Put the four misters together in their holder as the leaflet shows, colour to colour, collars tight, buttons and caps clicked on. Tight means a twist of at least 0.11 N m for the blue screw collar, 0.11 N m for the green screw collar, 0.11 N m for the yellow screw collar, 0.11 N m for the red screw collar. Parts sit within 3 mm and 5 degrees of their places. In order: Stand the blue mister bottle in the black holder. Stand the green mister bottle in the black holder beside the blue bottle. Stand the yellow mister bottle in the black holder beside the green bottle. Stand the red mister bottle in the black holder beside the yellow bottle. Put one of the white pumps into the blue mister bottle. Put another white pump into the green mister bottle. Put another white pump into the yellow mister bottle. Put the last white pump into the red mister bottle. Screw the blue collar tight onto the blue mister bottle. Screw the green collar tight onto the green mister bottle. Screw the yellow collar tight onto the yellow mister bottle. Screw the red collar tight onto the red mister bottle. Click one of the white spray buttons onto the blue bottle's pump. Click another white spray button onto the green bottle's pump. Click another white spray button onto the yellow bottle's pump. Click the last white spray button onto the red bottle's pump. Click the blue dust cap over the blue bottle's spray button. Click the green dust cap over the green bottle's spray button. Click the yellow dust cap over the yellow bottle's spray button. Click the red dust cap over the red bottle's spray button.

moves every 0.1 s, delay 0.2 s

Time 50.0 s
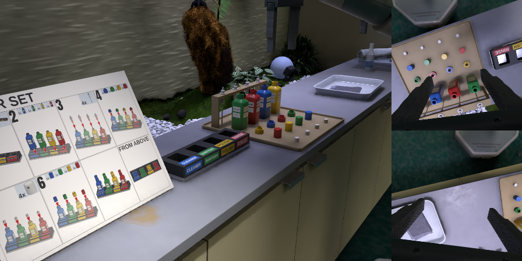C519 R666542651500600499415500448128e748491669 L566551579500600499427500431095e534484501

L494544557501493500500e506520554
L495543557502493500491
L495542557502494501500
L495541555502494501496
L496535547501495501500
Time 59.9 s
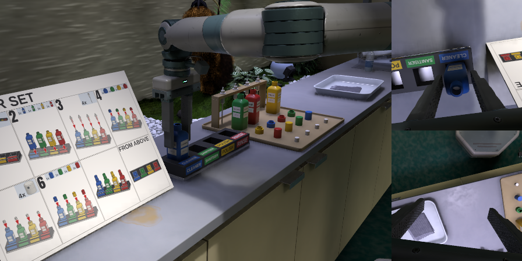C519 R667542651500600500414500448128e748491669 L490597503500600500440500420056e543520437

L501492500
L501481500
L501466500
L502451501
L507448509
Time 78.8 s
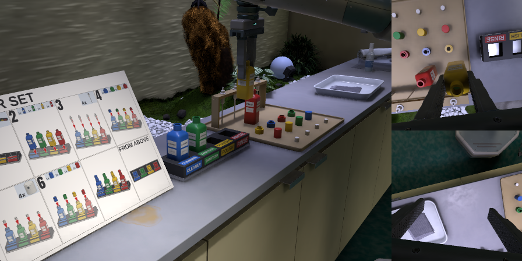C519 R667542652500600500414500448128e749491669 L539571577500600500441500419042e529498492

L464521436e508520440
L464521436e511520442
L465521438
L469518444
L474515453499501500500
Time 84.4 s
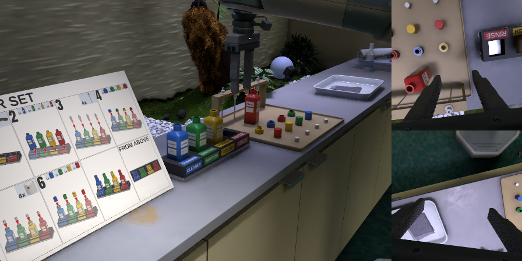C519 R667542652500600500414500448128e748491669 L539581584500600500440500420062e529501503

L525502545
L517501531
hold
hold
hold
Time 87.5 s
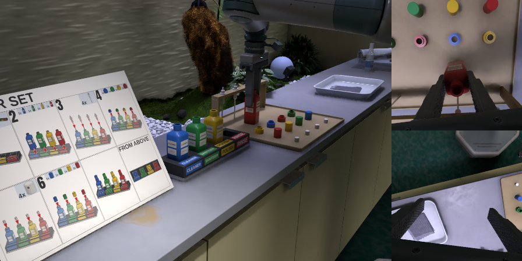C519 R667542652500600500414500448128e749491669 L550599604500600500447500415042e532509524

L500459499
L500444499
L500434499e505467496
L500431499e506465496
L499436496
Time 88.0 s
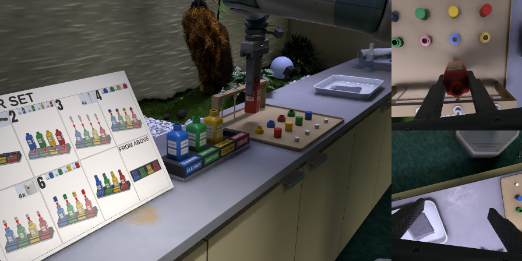C519 R667542652500600500414500448128e749491669 L550583604500600500447500415042e532502522

L497447490
L491467477500501500500
L485488462500502500500
L479505449
L475516442500503500500e489514444
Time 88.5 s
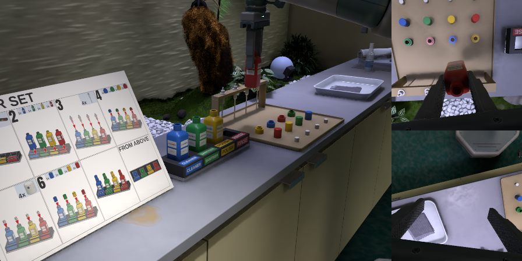C519 R667542652500600500414500448128e749491669 L548565601500600500447500415042e533493518

L473522439500503500500e491517442
L474525438499503500500e493520440
L474527439499503500500e496520441
L474527439499503500500
L474528439500503500500
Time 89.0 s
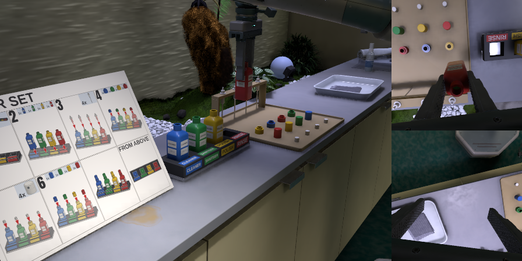C519 R667542652500600500414500448128e749491669 L538572579500600501444500417042e529498496

L475527440500503500500
L478524447500503500500
L482519456
L488513470
L494508482499501500500
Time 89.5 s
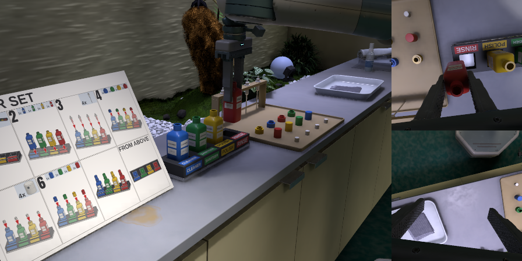C519 R667542651500600500414500448128e749491669 L528583556500600501440501420042e530507472

L498503491
hold
hold
hold
hold
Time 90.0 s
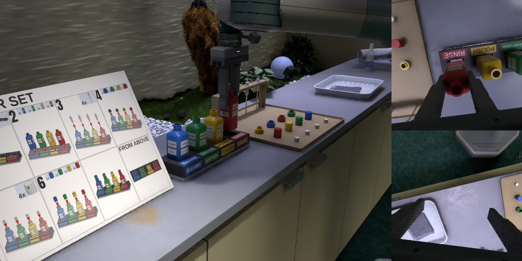C519 R667542652500600500414500448128e748491669 L525586550500600500439500420042e531510465

hold
hold
L501499501
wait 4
L501504499
L501510500
L501515500
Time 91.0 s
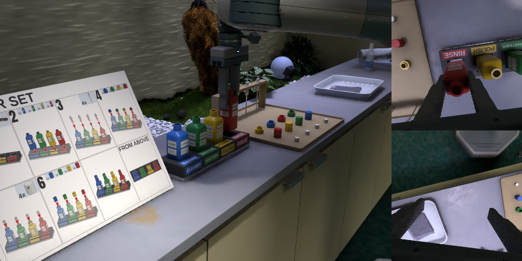C519 R667542652500600500414500448128e748491669 L525586550500600500439500420042e531510465

L501517500
L501518499e499502502
L501518499
L501516500
L501515500
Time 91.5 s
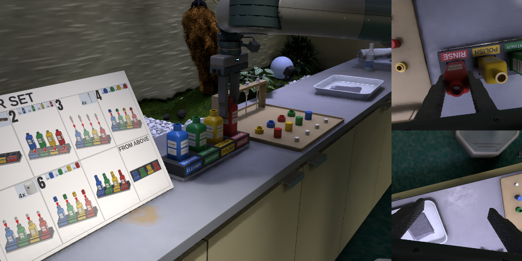C519 R667542652500600500414500448128e748491669 L525593550500600500439500420042e531512466

L501510500
hold
hold
L501500499
hold
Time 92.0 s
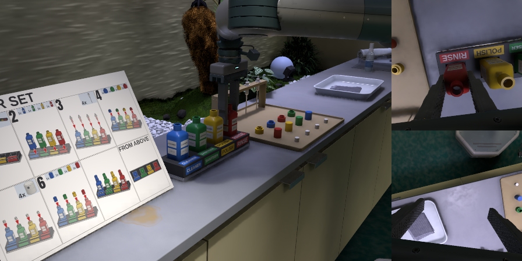C519 R667542651500600500414500448128e748491669 L525597550500600500439500420042e530513467

hold
L501500499500500500514
hold
hold
hold
L501492500
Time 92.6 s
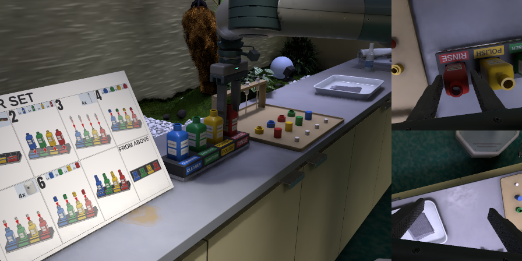C519 R667542652500600500414500448128e748491669 L525597550500600500439500420056e530513466

L501482500
L501466501
L501451501
L501448510500500500496
L500456524
L500471542500500500493e493480544
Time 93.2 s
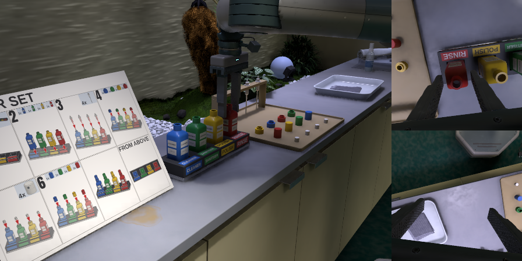C519 R667542652500600500414500448128e748491669 L525589550500600500439500420056e531511466

L499485558e492481559
L499494568500500500494
L499499573
L499500574500500501493
L499500574
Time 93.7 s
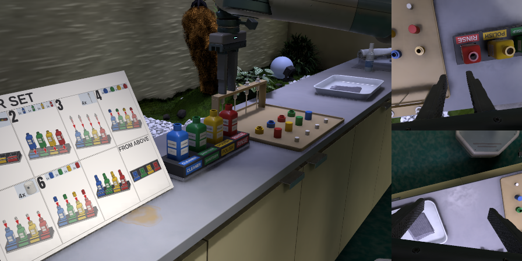C519 R667542652500600500414500448128e748491669 L524578566501600500440500420039e529504481

L499500567
L500500555
L500501538e506500540
L500500521e504500523
L500499509501500500497e502500511
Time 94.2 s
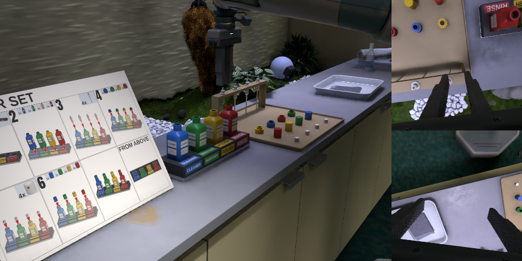C519 R667542652500600500414500448128e748491669 L524578594500600499440499420032e530502509

L500499502e501500505
hold
hold
hold
hold
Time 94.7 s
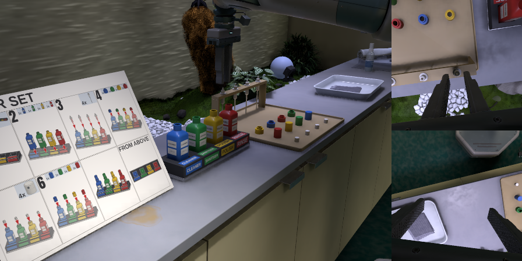C519 R667542652500600500414500448128e749491669 L524579599500600500440500420029e531502514

hold
hold
hold
L500499498
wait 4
L501507499
L501514499500500500494
L501520498
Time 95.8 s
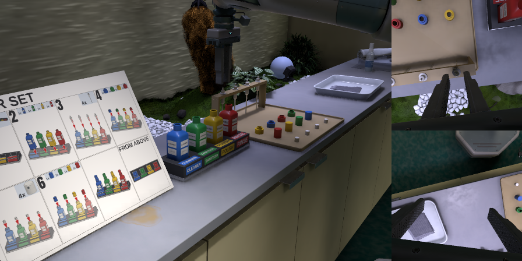C519 R667542652500600500414500448128e749491669 L524579599500600500440500420029e530502514

L501520499
L500516499
L501511499
L500506499
hold
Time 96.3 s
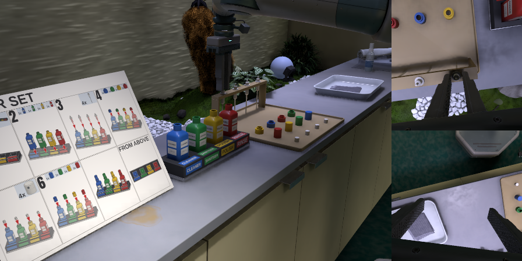C519 R667542652500600500414500448128e749491669 L524585599500600500440500420023e530505514

hold
L501499499500500501477
hold
hold
hold
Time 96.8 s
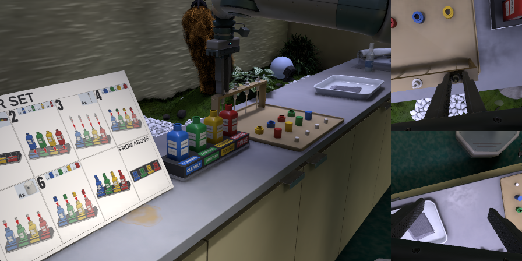C519 R667542652500600500414500448128e749491669 L524587599500600500440500420017e530506514

L501497500
L501489500
L501476500
L501458499
L501443499e505474500
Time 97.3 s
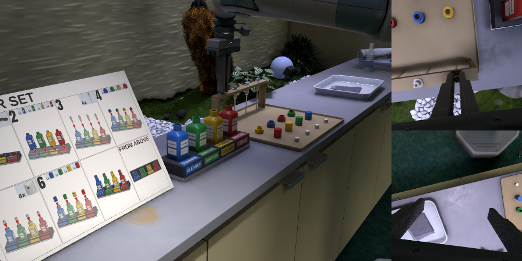C519 R667542652500600500414500448128e749491669 L524586599500600500440499420011e530506514

L500433499e507469501
L501429499e508468502
L500432495e508470500
L498440489
L492458473
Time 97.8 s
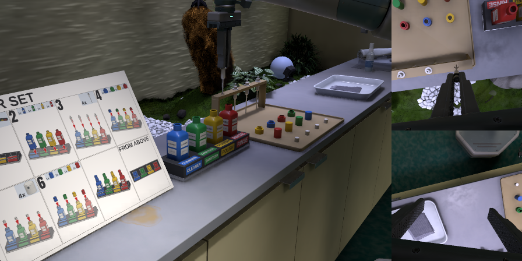C519 R667542652500600500414500448128e749491669 L524560599499600500439500420011e532493513

L486475457
L481490442
L478497434500500499500
L476500431e496510440
L476501430
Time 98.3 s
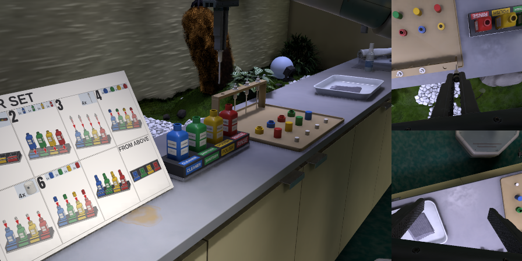C519 R667542652500600500414500448128e749491669 L519550586499600500440500420011e532490503

L477502430
L477502430
L477503430
L477503430
L477502430e510518447
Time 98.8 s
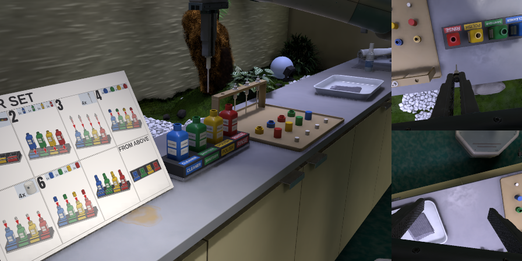C519 R667542652500600500414500448128e749491669 L508551556500600500439500420011e531497474

L477502430e511516452
L477502430
L478502430
L477502430
L478502432
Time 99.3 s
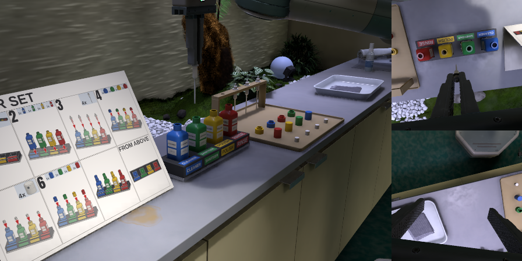C519 R667542651500600500414500448128e748491669 L499552531500600500439501420011e535503457

L480501439
L484501450
L490500465
L494500479
L498499490
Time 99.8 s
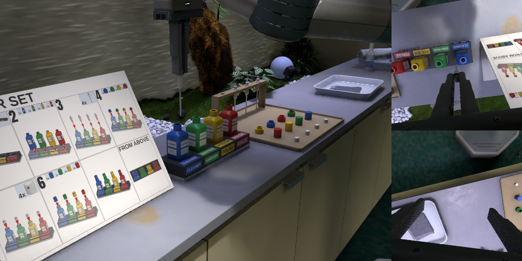C519 R667542651500600500414500448128e748491669 L491553507501600500439501420011e540511443

hold
hold
hold
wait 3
L503498501
hold
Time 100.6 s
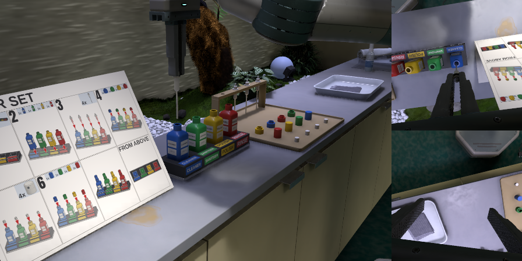C519 R667542651500600500414500448128e748491669 L490553503500600500439500420011e541512441

hold
hold
hold
L501508499
L501518499
L501532498
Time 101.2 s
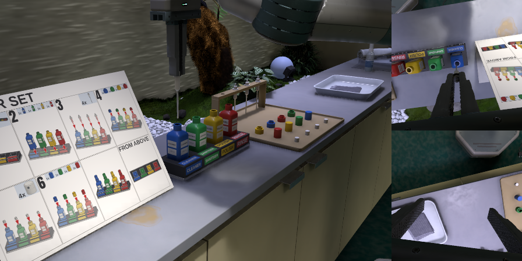C519 R667542651500600500414500448128e748491669 L490553504500600500440500420011e541512441

L501541499
L501547499501500501500
L501547500
L501541500
L502532500
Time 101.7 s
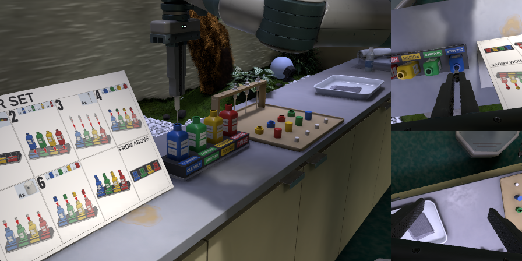C519 R667542651500600500414500448128e748491669 L490567503500600500439500420011e542515438

L502524500
L502520500
L501518500
L501515500
L501510499
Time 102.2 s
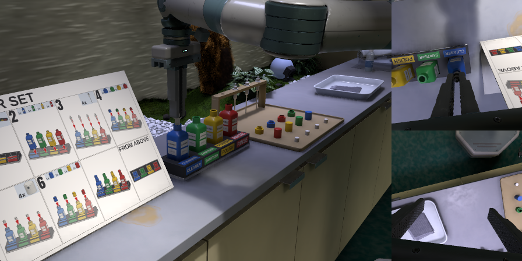C519 R667542651500600500414500448128e748491669 L490580503500600500439500420011e543518436

L501505499
hold
hold
hold
L501500500500500500514
hold
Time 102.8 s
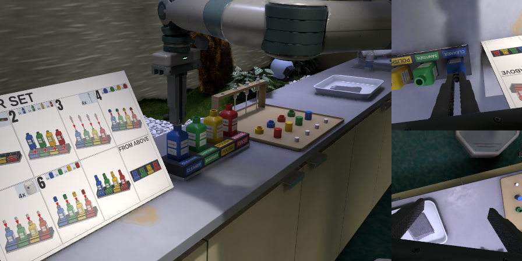C519 R667542651500600500414500448128e748491669 L490583503500600500439500420011e543519436

hold
hold
L502492500
L502481500
L504471506
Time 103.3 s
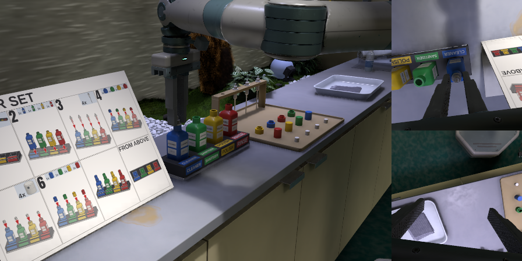C519 R667542651500600500414500448128e748491669 L490583503500600500439500420025e543519436

L508467516
L514472532e489484521
L521484549e485480529
L526493562
L529500568
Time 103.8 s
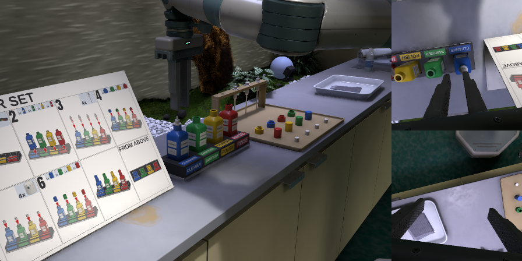C519 R667542651500600500414500448128e748491669 L492574509500600501439500420025e542517438

L531502570
L531503570
L532503571
L531502571
L531503572500500499503e486483560
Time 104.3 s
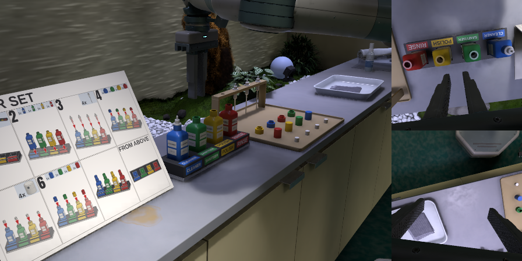C519 R667542651500600500414500448128e748491669 L503574536499600500440499420025e535509454

L531503571e488484564
L531503571e491485566
L531503571501500500500e494488566
L531503571
L531503572
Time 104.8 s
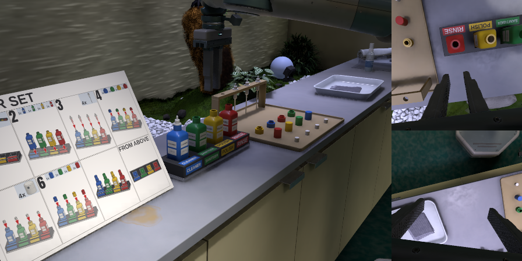C519 R667542652500600500414500448128e748491669 L516576567500600499440499420028e529502483

L531503571
L531504571
L530503571e510498572
L530503570e514498573
L527502564
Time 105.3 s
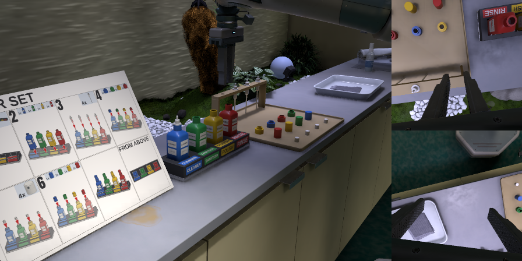C519 R667542652500600500414500448128e748491669 L528578595500600499440500420028e530500510

L523502552
L516501536
L509500520
hold
hold
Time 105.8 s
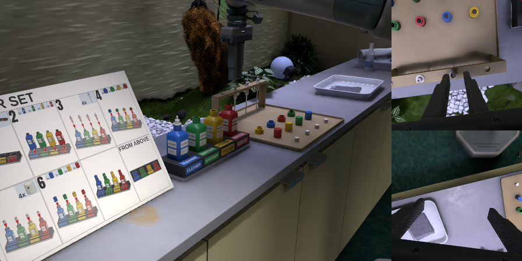C519 R667542652500600500414500448128e748491669 L536579614500600499440500420028e535500528

hold
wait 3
L500499498
L499499498
hold
hold
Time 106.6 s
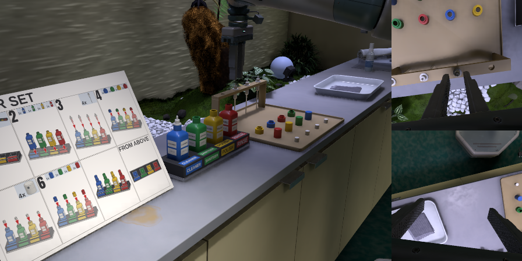C519 R667542652500600500414500448128e749491669 L536579615500600500440500420028e535500530

hold
L500507499
L501514499500500500495
L500520498
L501520499
L500516499
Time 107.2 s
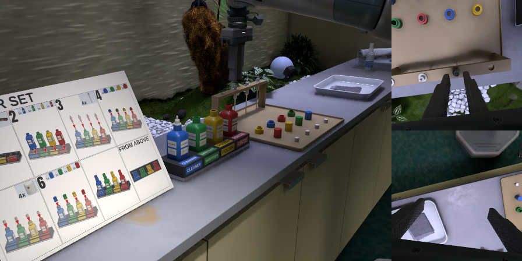C519 R667542652500600500414500448128e749491669 L536580615500600500440500420023e535501530

L501511499
L500506499
hold
hold
L501499499500500500477
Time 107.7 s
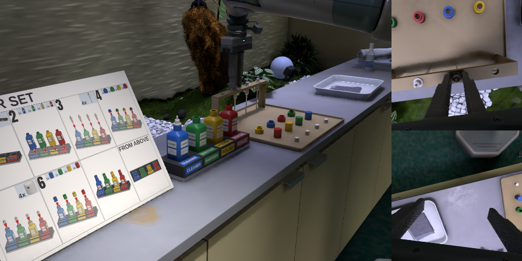C519 R667542652500600500414500448128e749491669 L536587615500600500440500420023e535504530

L501499499
hold
hold
L500497499
L500488499
L500476499
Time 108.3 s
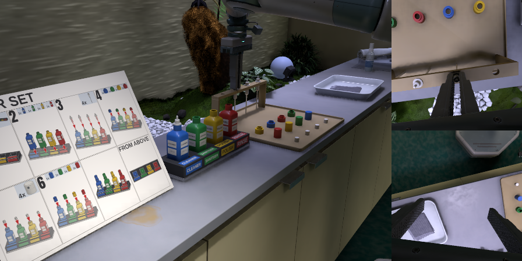C519 R667542652500600500414500448128e749491669 L536587615500600500440500420011e535504531

L501458499e504480500
L501443499e506472499
L501433499e508467500
L501429498e509467500
L500432494e509469499
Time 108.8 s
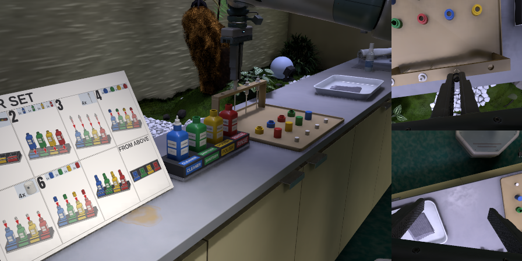C519 R667542652500600500414500448128e749491669 L536574615500600500440500420011e536496529

L497440488
L491457473
L486475456
L481490441
L477498434
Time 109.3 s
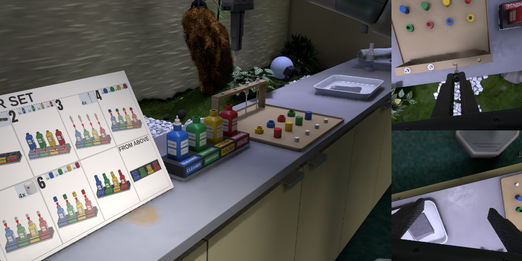C519 R667542652500600500414500448128e749491669 L534551611500600500440500420011e537487523

L476501430e487507437
L477502430e490508436
L477502429e493510436
L477502429e496513437
L477502429e499514438
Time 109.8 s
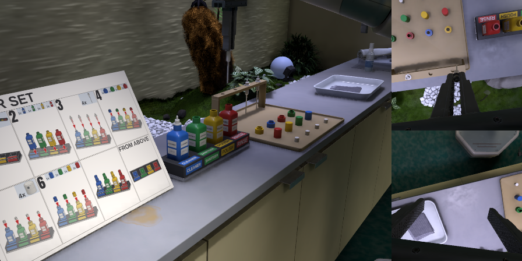C519 R667542652500600500414500448128e749491669 L526550588500600501440500420011e532488502

L477503429
L477502430
L477502430
L477502430
L477502430
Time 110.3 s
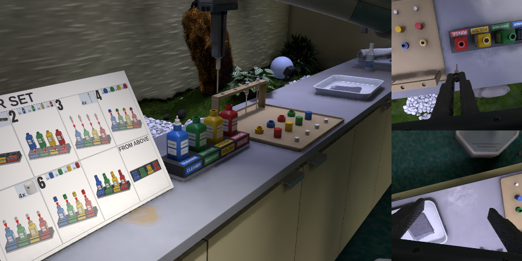C519 R667542651500600500414500448128e749491669 L516551560500600501440501420011e531494476

L477502429
L478502431
L480502439
L484501450
L489500465
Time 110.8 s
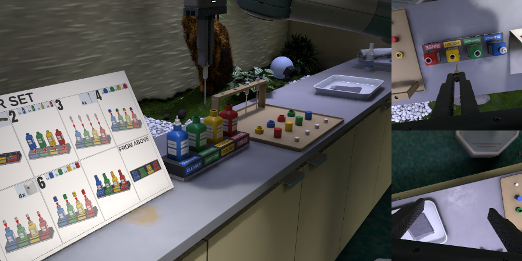C519 R667542651500600500414500448128e748491669 L506553530500600501440501420011e537506451

L494500479
L498499489
hold
hold
hold
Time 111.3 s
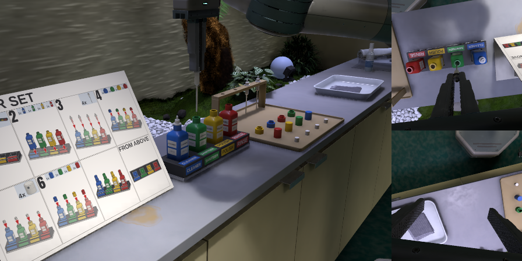C519 R667542651500600500414500448128e748491669 L501553519500600500440500420011e539509445

hold
hold
hold
L502499501
L503498501
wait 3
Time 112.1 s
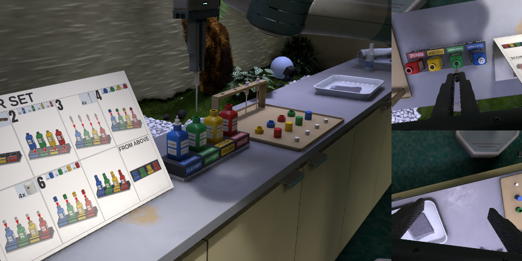C519 R667542651500600500414500448128e748491669 L502553519500600500440500420011e539509445

L501499500
hold
L501500500
L501508500
L501517500e501501498
L501531499
L501541499
L501547500
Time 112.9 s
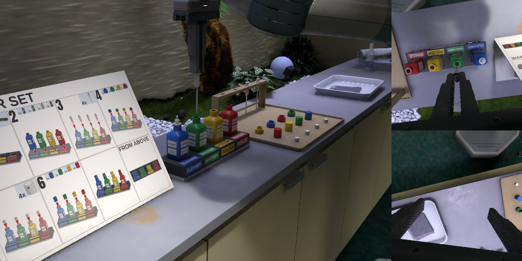C519 R667542651500600500414500448128e748491669 L502555519500600500440500420011e539509445

L501548500
L501541500
L501533499
L501524500
L501520500
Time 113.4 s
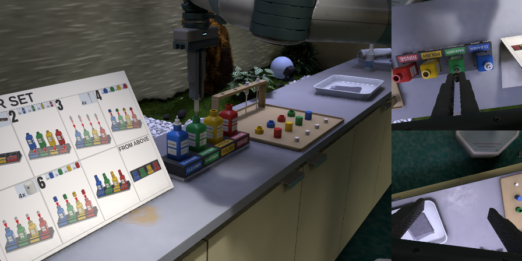C519 R667542651500600500414500448128e748491669 L501573519500600499440500420011e539513443

L502517500
L502515500
L502511500
hold
hold
